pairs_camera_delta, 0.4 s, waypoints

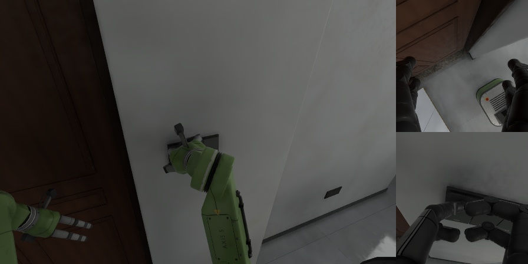R -57 55 599, -34 -7 94, 86 -44 27, 0, tips 0 0 146, 18 11 109, -18 11 109, -18 -11 109. L -431 315 651, 12 56 82, 98 5 -18, 126, tips 18 74 147, 18 -74 147, -18 -74 147, -18 74 147. Camera 1712, 0 -86 -52

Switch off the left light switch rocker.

R: position x=+28 y=+31 z=-33 rotation rx=+0.0 ry=-0.1 rz=+0.0 thumb thumb_x=+0 thumb_y=+0 thumb_z=+0 index index_x=+0 index_y=+0 index_z=+0 middle middle_x=+0 middle_y=+0 middle_z=+0 ring ring_x=+0 ring_y=+0 ring_z=+0 | L: position x=+0 y=+0 z=+1
